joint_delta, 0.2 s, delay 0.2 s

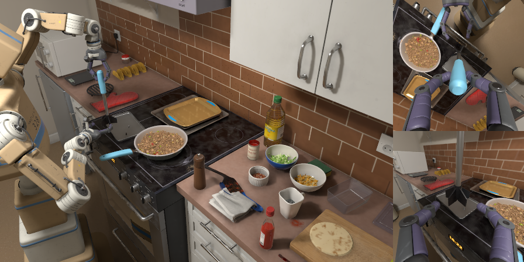R joints 33 29 -80 125 15 -35 123, 354 52 1085, 57 80 -20, 82 -58 0, 74, tips 0 -45 146, 0 45 146. L joints 146 -5 -131 71 -72 66 118, 403 120 1291, 0 0 -100, -81 59 0, 24, tips 0 20 145, 0 -20 146. Torso joints 611. Base. Camera 241 -1374 1946, 32 77 -56, 91 -41 -3

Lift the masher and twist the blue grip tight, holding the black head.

R499501500502501499498501t500500499i500500500 L501501498500503502500485t500488496i500517494 B500500500
